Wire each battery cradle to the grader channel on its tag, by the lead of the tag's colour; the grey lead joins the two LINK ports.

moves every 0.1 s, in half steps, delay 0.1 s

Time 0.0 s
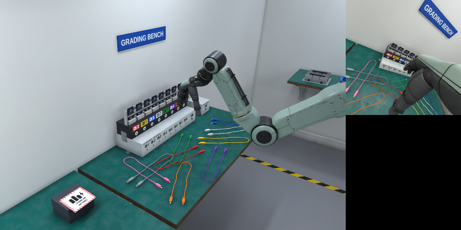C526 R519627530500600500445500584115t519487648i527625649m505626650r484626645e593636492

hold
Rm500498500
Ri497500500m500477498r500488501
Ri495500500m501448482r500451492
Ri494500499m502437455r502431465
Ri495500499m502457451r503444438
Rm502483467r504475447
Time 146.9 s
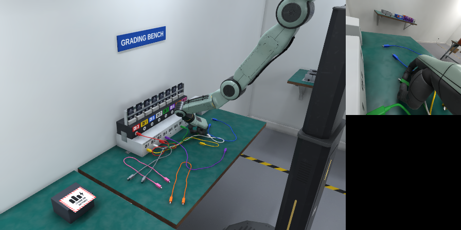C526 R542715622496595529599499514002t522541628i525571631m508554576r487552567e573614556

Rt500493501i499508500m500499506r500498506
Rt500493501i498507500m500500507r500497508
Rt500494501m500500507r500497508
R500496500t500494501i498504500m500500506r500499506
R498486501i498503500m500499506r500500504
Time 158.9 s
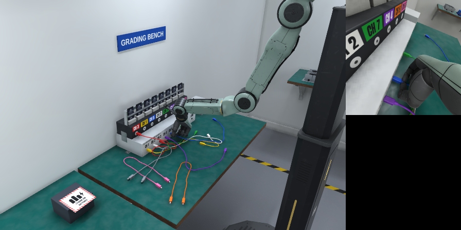C526 R508709601463593496561528574000t522544629i525564631m508553589r487549579e586623541

Rt505528481i507473479m500500496r500500496
R494500502m500500496r500500497
R489500506m500500496r500500497
R484498509m500500496r500500497
R478496511t505528482m500500496r500501497
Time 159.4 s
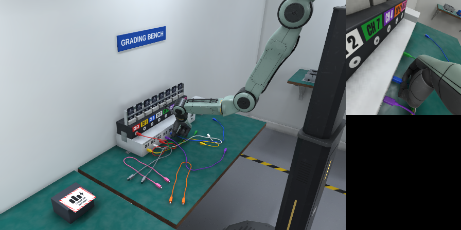C526 R508709601464593495562528574000t522546628i525563630m508552582r487549574e585622541

R475496514m500500496r500501497
R474496515
R471496514m500501497r500501497
R470496513
hold
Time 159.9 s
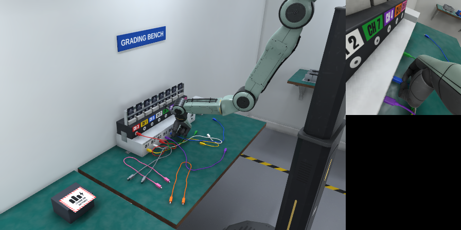C526 R507709601464593496562527573000t521547628i525563630m508553577r487551569e584622542

R468498511m500501499r499501499
R470498513
R471496514
R472496516
hold
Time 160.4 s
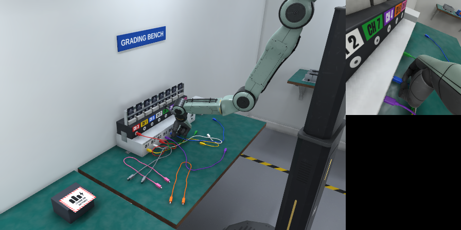C526 R507710601464593496562527573000t521547628i525563630m508554575r486552568e584622542

hold
R484496505
R495496496t506527482
R498498497t504519487i504481486m500499503r501499502
Rt502504496i501498495m500498509r501499506
Rt501492501i499510500m500499508r501497511
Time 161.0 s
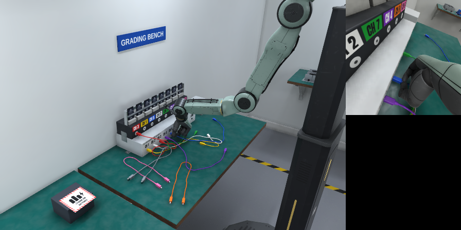C526 R507709601463593496562528574000t521547628i525563630m508554576r486551568e586623541

R496498498t501490501i498511500m500499509
Rt500490502i498510501m499500506r500499505
Rt500496501i499504501
hold
R504498499t500498500i500502500m500500501r500500501
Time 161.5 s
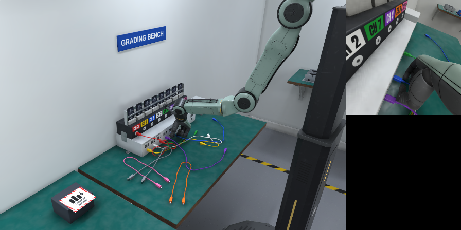C526 R507709601463593496561528574008t522537629i523576630m508552589r487548579e585623541

R514488495
R524478485500498500500
R525462466502484499500
R519448448503468498500
R505442434503452498500
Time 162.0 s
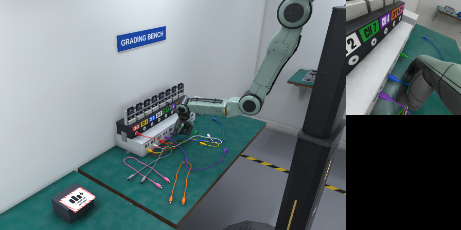C526 R511704597464593494558527577011t522535629i524578630m508552590r487548580e593625537

R488444424503440498500
R478450424506436498500
R473456430506436498500
R472462436504434499500
R473464438506434501500
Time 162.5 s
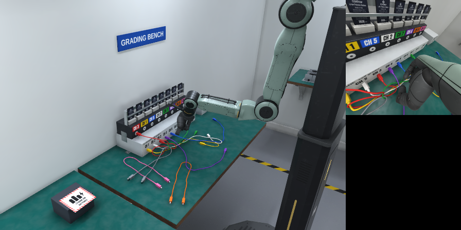C526 R509689577473595482510521597011t522535629i524578630m508552590r487548580e606628529

R472468439506434501500
R473472440504436502500
R473476440502436503500
R472480439504434505500
R472486439504434505500
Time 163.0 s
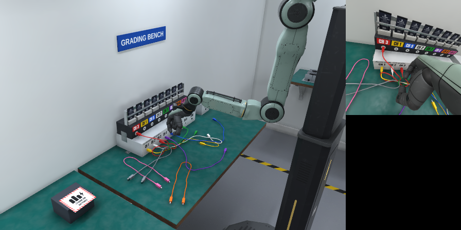C526 R502681560487596475451516586011t522535629i524578630m508552590r487548580e611628527

R473490438504436505500
R471494437504436505500
R471498437502436506500
R471502437502436506500
R472508436500436507500
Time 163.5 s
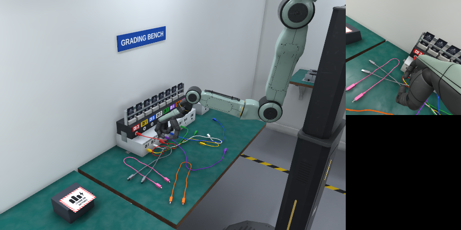C526 R495678543499597475410510542011t522535629i524578630m508552590r487548580e608628528

R471512434499436506500
R471518431499436506500
R470522430498434507500
R470526430498436507500
R469532428498438507500
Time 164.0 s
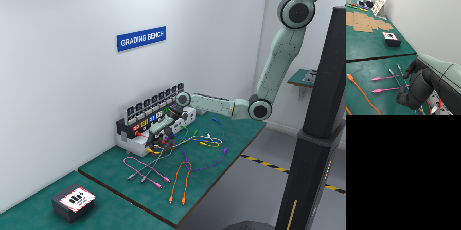C526 R488683524509597479402505481011t522535629i524578630m508552590r487548580e596626530

R469540428496438505500
R475544436495446504500
R479544448495458504500
R484544462497466502500
R489542476498474504500
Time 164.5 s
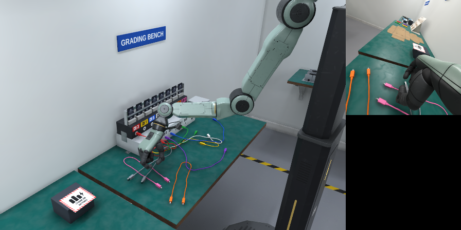C526 R481694507515597483425500434011t522535629i524578630m508552590r487548580e575620531

R494536485498482504500
R498526494498488501500
R499514498500494500500
hold
R500500500
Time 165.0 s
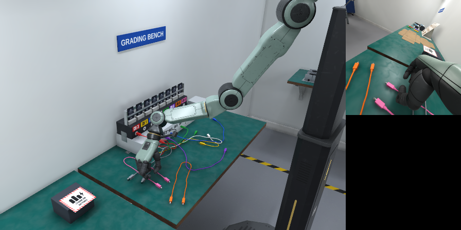C526 R479702503516598485437498422011t522535629i524578630m508552590r487548580e564614531

hold
Rt500499500i500501500
R508510494501496502500
R518524487502488503500
R527536482504482505500
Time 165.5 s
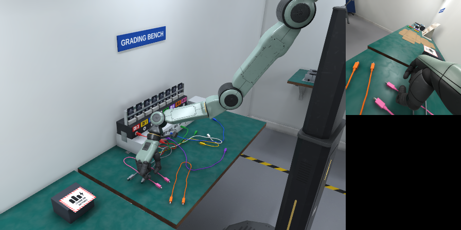C526 R480703502516598486438498421012t522534629i524579630m508552590r487548580e564614531

R526544481504480509500
R519542486503484508500
R510534493
R503524498
R501514502t500501500i500499500
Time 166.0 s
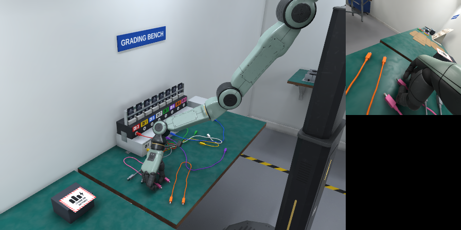C526 R485714499512599490450498413012t522534629i524579630m508552590r487548580e561613529

R501508502t500504500i500496500
Rt499504501i500495500
Ri500495500
Ri501495500
Ri501495500
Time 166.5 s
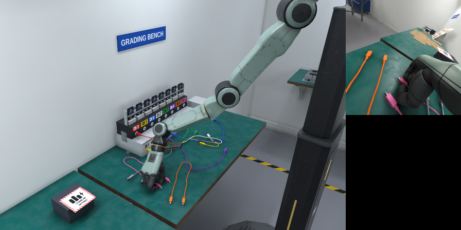C526 R485715499512599491450498414008t523536628i524575631m508552590r487548580e560612529

R500508497t499503500i501495500
Rt499504500i500495500
Ri500495500
R502508499t499504501i500495500
Rt500502500i501497499r500500499
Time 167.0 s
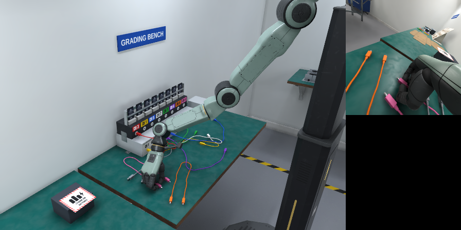C526 R485715499512599490450498414003t523538628i525568631m508552590r487548580e560612529

Rt500508497i501493496m500500497r500500497
Rt501513494i503488492m500500496r500500496
Rm500500496r500500496
Rt501514495i501487493m500500496r500500497
Ri499488494m500500496r500500497
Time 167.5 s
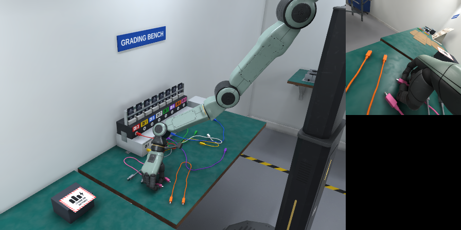C526 R485715499512599490450498414000t523540627i528565629m508552586r487549576e560612529

Rm500500496r500500497
Ri494489493m500500496r500500497
Rt503514495m500500496r500501497
hold
Rt504514494i495488492m500501497r500501497
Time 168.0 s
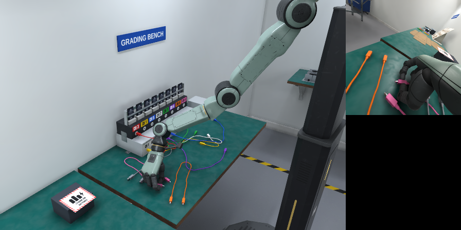C526 R485715499512599490450498414000t522540627i533564630m508552579r487549571e560612529

hold
Rm500501498r499501498
hold
Ri502488493r500502499
hold
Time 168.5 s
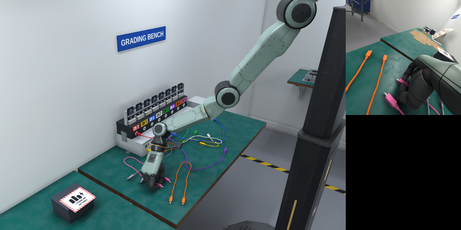C526 R485715499512599490450498413001t523539627i525565630m508554575r486551568e560612529

R503500498
R503488498
R502472503500504500500
R504460512500510500500t503509497i498491495
R508458521502518499500t502506498i497494496m500501500
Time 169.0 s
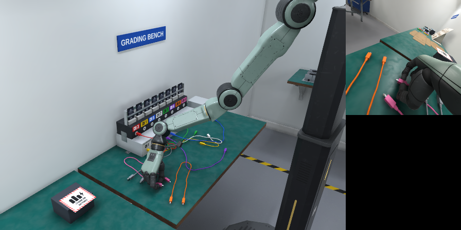C526 R485712499512599490449498414000t524540628i529565630m508554575r487552567e564615529

R512460533502526499500t503508497i499493495
R517462542499532498500t502510496i501492495
R519462548499536498500t502512495i502490495
R521462559502546499500t502513494i502489494
R525464566503556498500t502514494i502488493
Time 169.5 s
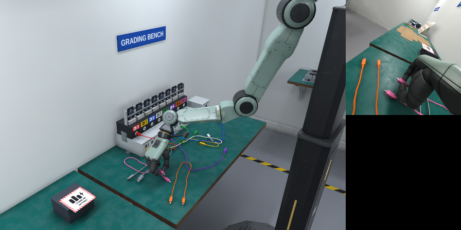C526 R488701508510599488429498430001t524540628i525566630m508555575r487552567e583623530

R527466570503560498500
R525468571503562498500
R524472569503564498500
R523474565503564498500
R525476564502564496500
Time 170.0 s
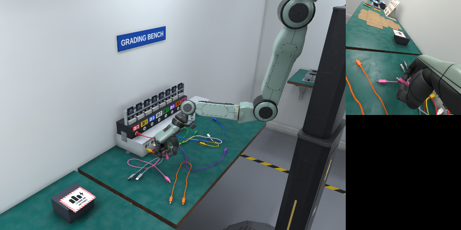C526 R495692527504599485402501480001t525541628i525566630m508555575r487552567e605627528

R525480564502564496500
R522482563503564498500
R523486560503562498500
R523490560500564497500
R524494562500564497500
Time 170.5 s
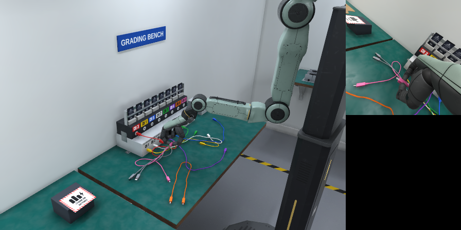C526 R502686544498599485408504539001t525541628i525566630m508555575r487552567e616628526

R524496562502564496500
R524498559501564494500
R523502560502564496500
R524506562500564497500
R524508562499564496500
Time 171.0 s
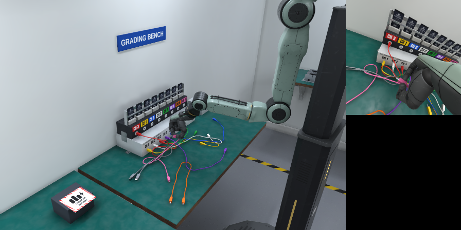C526 R508685561492599487448507585001t525541628i525566630m508555575r487552567e616628526

R523512560499564496500
R524516562500564497500
R523518565500564497500
R523522565498564497500
R525526566498564497500
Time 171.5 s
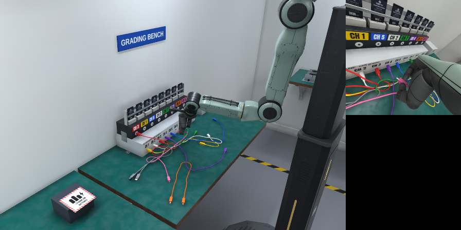C526 R514689579487599492506509599000t525541628i525566630m508555575r487552567e607628528

R524526569499562498500
R525526571499560498500
R521530569499556498500
R516532565499548498500
R507532557499540498500
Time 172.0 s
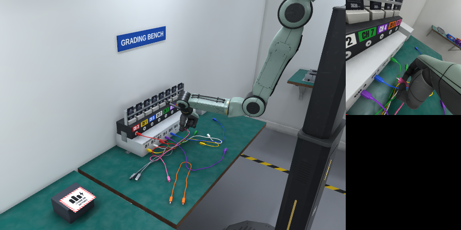C526 R521696598484599497560512579000t525541628i525566630m508555575r487552567e592625536

R497530547499530498500t501513493
R494526532502520499500
R493518518502514499500
R495508506
hold
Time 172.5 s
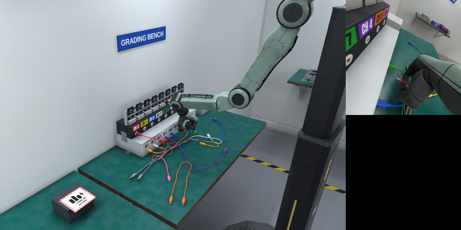C526 R521704609485599501579512560001t524541628i525566630m508555575r487552567e580620546

R500500500t500511495i502489494
R500500500t500507497i501493497
Rt500505498i501495498
hold
R500500500500498500500
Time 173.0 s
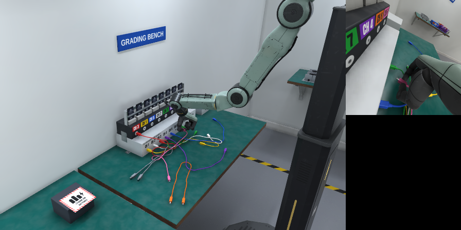C526 R520705610485599501579512560001t524540628i525566631m508555575r487552567e579619546

R495504504502490503500
R492508506504480505500
R492512509503472508500
R490512510504466509500
R489510508504468509500t500507497i501493496
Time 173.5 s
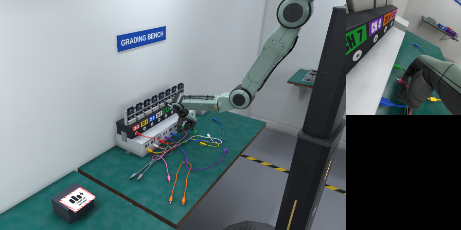C526 R519706611481598501570513570001t524540628i525566631m508555575r487552567e582621545

R489508508504474509500t501509496i502492495
R487508510502484506500t501510495i502490494
R484506512502492503500t501512495i502489494
R486502511t501508496i501493496
R490502507500500500500t500506497i501495497
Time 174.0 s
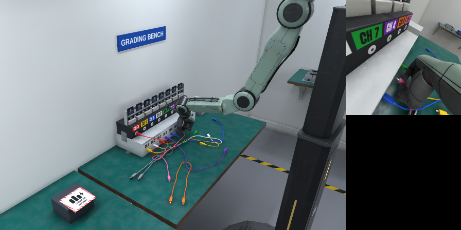C526 R515709613476597499553514584001t524540628i525566630m508555575r487552567e586622544

R494500505
R494500505
Rt501507497i501493497
Rt501509496i501492496
Rt502510496i502491495
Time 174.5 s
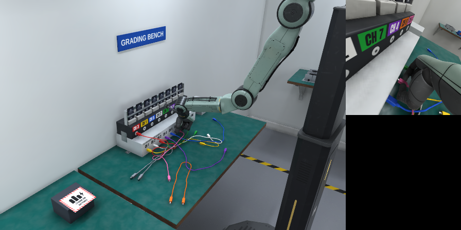C526 R513709614476597499553514584001t523540628i525566631m508555575r487552567e584621545

Rt501512495i502489494
Rt502516492i503486491m500499501r500499501
R492500506t503525486i505478484
R489498508t504528483i506475481
R484498509t504529482i506473480
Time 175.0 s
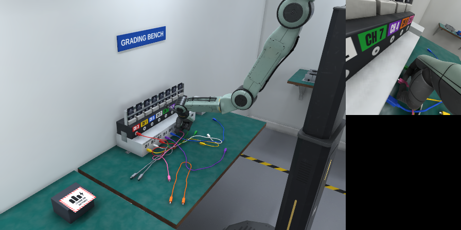C526 R513709614476597499553514584000t523541628i525566630m508554576r487551568e583621545

R483496510
R484496509
R486498508r500501499
hold
hold
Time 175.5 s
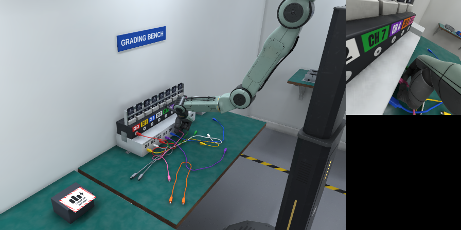C526 R513709615476597499553514583000t523542628i525566631m508554576r487551568e582620546

hold
R492498503
R499498498t503522487i505478486
Rt501508496i502492496
R499498498t499500500i500499500
Rt500499500i500501500
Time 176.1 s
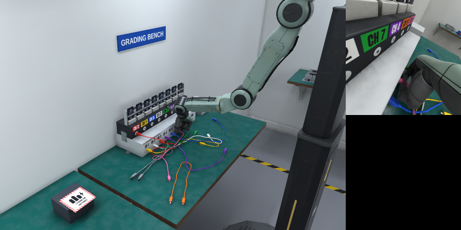C526 R513709615476597499553514583000t523542628i525566631m508554576r487552567e583621545

hold
Rt500499500i500500499
Rt500497500i500502499
Rt499493500i499508498m500499504r500498504
Rt499493500i499509499m500499508r500497507
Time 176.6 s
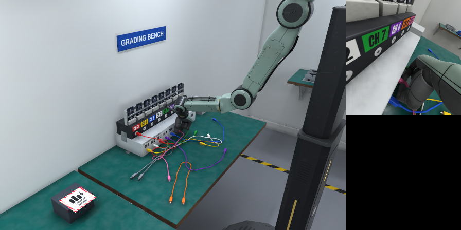C526 R512709615476597499553514584003t523539629i524569631m508554576r487552567e583621545

Rt499498500i498509499m500499509r500497508
R504502502t500502500m500500507r500499507
R513504498498508501500t500504500i499506501m500499504r500500505
R521504492498518501500i499505502m500500503r500500503
R523506491498520501500t500501500r500500502
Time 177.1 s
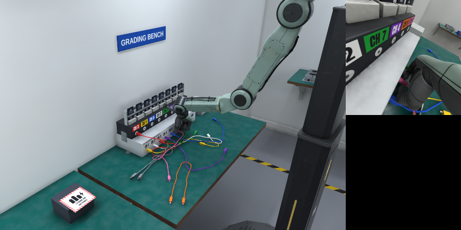C526 R512708614475597500555514583009t522536629i524576629m508552587r487549578e583621545

R518506491500516503500i499502502m500501502
R509502496t500504500i500496500
hold
Rt500498500i501495500
Ri501495500
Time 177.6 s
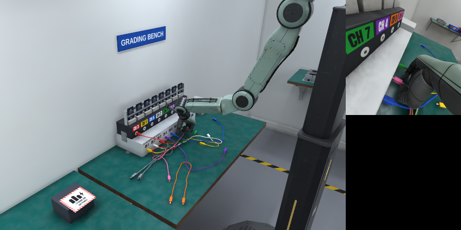C526 R516709612474597503563514576006t522539629i523576630m508552590r487549580e585622544

Ri501495500
Ri500495500
Ri500495500
Ri500495500
Ri501495500
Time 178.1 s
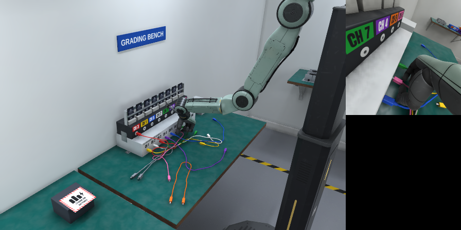C526 R516709612474597503563515576006t522536629i524569631m508552590r487549580e585622544

Ri501495500
Rt500508497i501494496m500500498r500500499
Rt500501500i500499500m500500499r500499500
Rt500501500i500499500
Rt501512495i502488493m500500499r500500498
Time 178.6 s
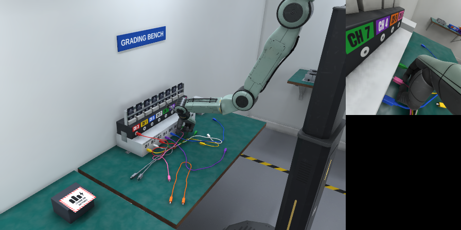C526 R516709612474597503563515576000t522538628i525563630m508552588r487548579e585622544

Rt503524487i505478484m500500496r500500496
Rt504529483i506474479
R492498503500500500500t504528484i505473479m500500496r500500496
R485496506m500500496
R480496510t504526485m500500496r500500497
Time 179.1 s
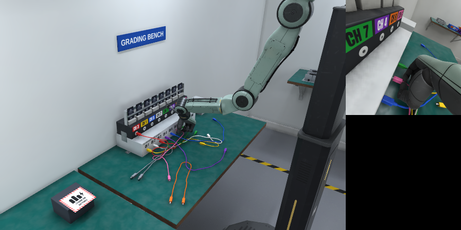C526 R517710612475597502564515576000t523543626i525561630m508553584r487548575e584622544

R476496515t504527484i507473478m500500496r500501497
R473494518
R475494514i507472477m500500497r500501497
R476492511
R474492509m500501497r500501498
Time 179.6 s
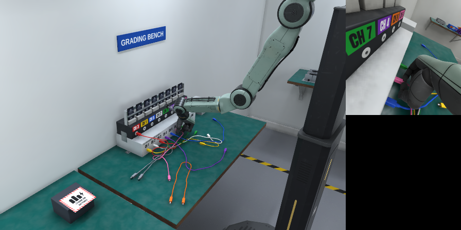C526 R515710613475597503564514575000t521544626i525562630m508553579r487549570e582621545

R473494508
Rm500501499r500502499
R474494509
R476494511
hold
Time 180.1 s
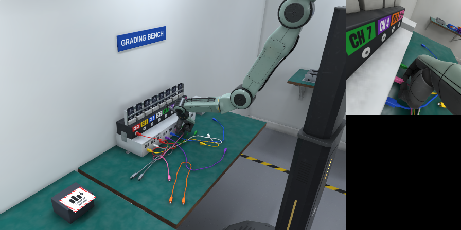C526 R515710613475597503564515575000t521545626i525562631m508554576r487552568e582621545

hold
R485494504
R495494496
R496494495t504519489i505480484m500500502r500499502
Rt501505497i501498495m500499505r500499506
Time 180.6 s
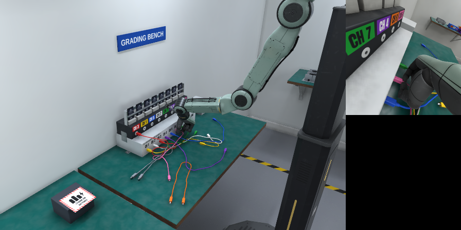C526 R515710613474597503564515575000t522544627i525562631m508554576r487552568e583621544

Rt500495501i499511499m500497510r500497511
Rt500493502i499512500m500499510
Rt500492503i499511501r500499505
Rt500496501i499505500m500500503
Rt500499500i499500500m500500502
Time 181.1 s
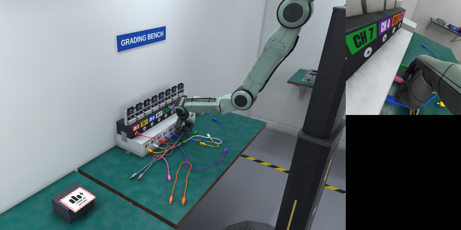C526 R515709612474597503563515576008t522537629i524576631m508552588r487548579e583621544

R502498499t500499500i500501500
R511490494t500496500i500503500
R523478488500504500500
R542464483503518498500
R555452484508534497500
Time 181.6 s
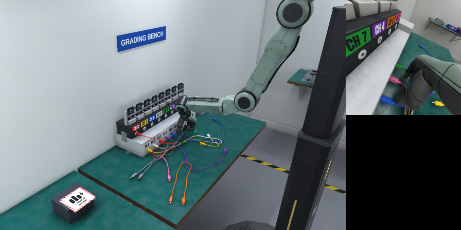C526 R519705611475597504566514574013t522534629i523579630m508552589r487549579e587623542

R561452492511548494500
R562458499512558493500
R558472507511558492500
R553488511508552491500
R539514509507542492500
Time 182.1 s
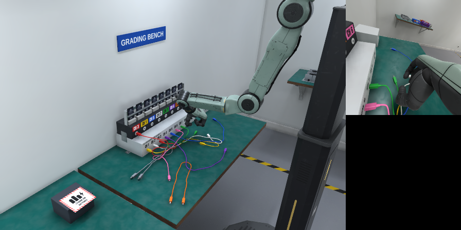C526 R536695611486596524593505536013t522533629i523579630m508552589r487549579e590624540

R524536505506534491500
R511536504502524493500
R503526500502514496500
R500514500502506499500
R502504499500502500500
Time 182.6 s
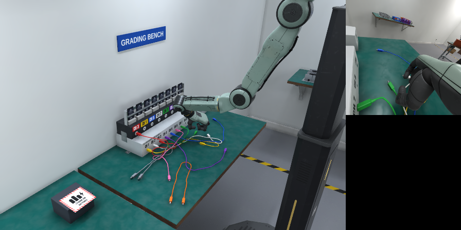C526 R541702612498596530599498513013t522533629i523579630m508552589r487549579e582621546

hold
hold
R496516515
R493530530
R492536533
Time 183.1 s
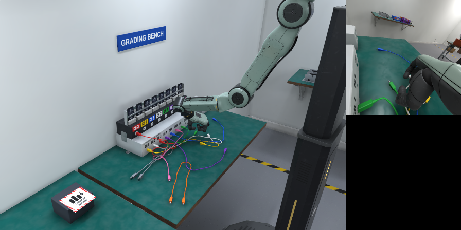C526 R541705614498596530599499512013t522533629i523579630m508552589r487549579e580620547

R494538532
R497536522500502500500
R497530510
R500522503
R502516499t500501500
